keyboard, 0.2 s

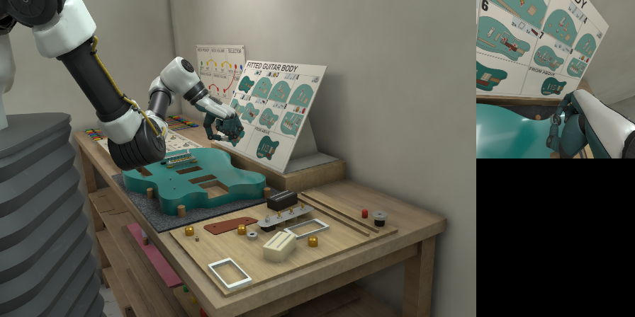R -59 307 1149, 0 100 0, 99 0 -11, 8, tips 17 31 106, 18 63 108, 6 45 62, -10 42 56, -22 41 51. Base. Camera 1272, -2 30 95, 100 7 0

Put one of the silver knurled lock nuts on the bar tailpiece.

> a35 f3 w32 q7 x8
